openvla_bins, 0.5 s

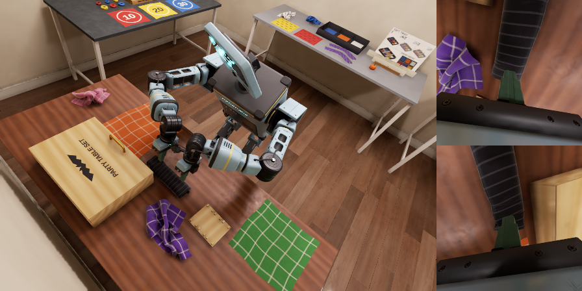R -268 59 1101, -35 72 60, -57 34 -75, 0. L -159 146 1058, -34 73 59, 57 -34 75, 0. Base. Camera 1005, 19 -62 -76

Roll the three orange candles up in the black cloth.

112 146 125 155 149 117 0 113 145 123 155 146 117 1 128 128 128
